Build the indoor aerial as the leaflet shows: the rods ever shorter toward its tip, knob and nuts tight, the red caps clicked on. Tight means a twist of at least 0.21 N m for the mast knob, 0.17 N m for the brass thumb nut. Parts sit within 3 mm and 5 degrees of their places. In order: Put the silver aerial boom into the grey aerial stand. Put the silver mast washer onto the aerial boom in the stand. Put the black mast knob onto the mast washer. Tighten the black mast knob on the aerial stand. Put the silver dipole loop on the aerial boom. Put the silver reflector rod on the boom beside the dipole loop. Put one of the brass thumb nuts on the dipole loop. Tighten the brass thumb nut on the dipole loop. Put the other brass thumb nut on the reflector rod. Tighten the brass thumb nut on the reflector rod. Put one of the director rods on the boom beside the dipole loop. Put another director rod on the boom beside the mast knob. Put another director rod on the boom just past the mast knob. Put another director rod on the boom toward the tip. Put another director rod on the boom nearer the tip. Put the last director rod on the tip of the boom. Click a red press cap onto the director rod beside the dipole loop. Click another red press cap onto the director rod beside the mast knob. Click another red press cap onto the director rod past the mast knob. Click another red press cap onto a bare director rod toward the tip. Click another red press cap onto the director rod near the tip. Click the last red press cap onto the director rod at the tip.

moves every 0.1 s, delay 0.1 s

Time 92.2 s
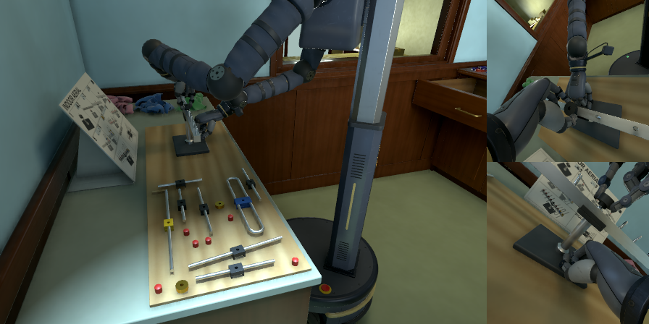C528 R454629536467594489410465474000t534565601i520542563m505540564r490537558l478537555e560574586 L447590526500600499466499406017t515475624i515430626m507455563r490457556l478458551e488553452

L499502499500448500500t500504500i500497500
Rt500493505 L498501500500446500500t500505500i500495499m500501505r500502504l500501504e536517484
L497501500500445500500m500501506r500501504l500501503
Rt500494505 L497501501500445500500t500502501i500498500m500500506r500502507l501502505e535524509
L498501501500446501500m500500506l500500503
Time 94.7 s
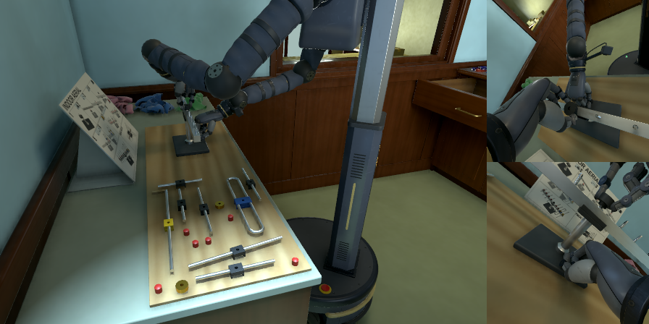C528 R454629536467594489410465474000t534567600i520542563m505540564r490537558l478537555e560574586 L447590526500600500446500416015t515474624i515432625m507456566r490460559l478460553e485551453

L498502499499456500500t500502500i500496500e529513477
Rt499496505 L498502499500447500500t500503500i500495500
L498501500500445500500t500505500i500497500m500501504r500500502l500500502e536516482
L497501500500445501500m500500505l500500503
R500514502t500495504 L497501501500445501500m500500506l500500503e534524507
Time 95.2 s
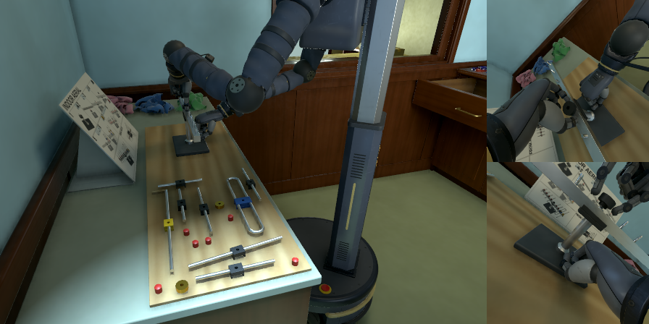C528 R454629536467594489410465474000t534567600i520542563m505540564r490537558l478537555e560573586 L447590526501600499536499407022t515479624i515427625m507457569r490460561l478460555e502559444

L497500501500445501500r500500502l500500503
L496500500500444501500t501495500i500504500m499500503r500500505l501501504
L496500500500444501500
L497500500499448501500i500504500m500500501
L497500500499468501500t500496500i500504500
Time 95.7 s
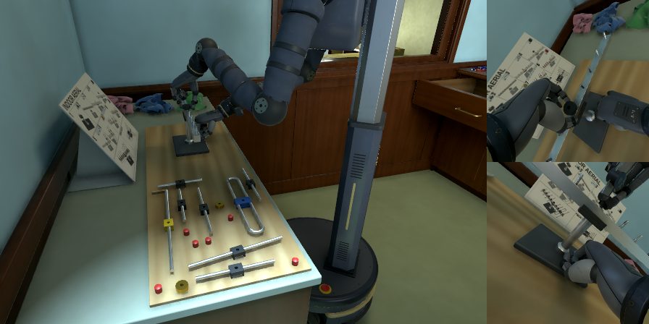C528 R454629536466594489410465474000t534567599i520542563m505540564r490537558l478537555e560574586 L447590526501600500598499481017t515475624i515429625m506456574r490460566l479461560e517573464

L497500500499488501500t500501500i500501500
L497501498t500497499i501505499m500500499r500500499l500500499
Lt501492498i501509498m500500497r500500497l500500497
Lt500495499i500506499
Lt500495499i500507498m500500497r500500497l501500497
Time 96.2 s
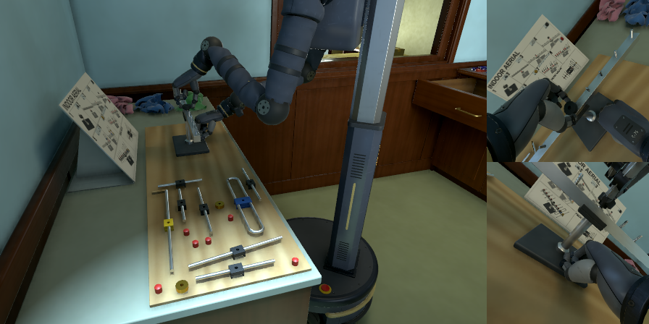C528 R454629536466594489410465474000t534567599i520542563m505540564r490537558l478537555e560574586 L447590526500600500600500492015t515473624i516431625m507456571r491460563l479461558e518574467

L497501499500513499500m500500497r500500497l501499497
L497502499500535499500m500500497
Rt499494505 L498501499501549499500t500494499m500500497r500500497l500500498
R500514501 L498501499501554499500t499493499i501507499m500500497l500500498
L498501500501555499500t499492498i501510498m500500497r499499497l500500498
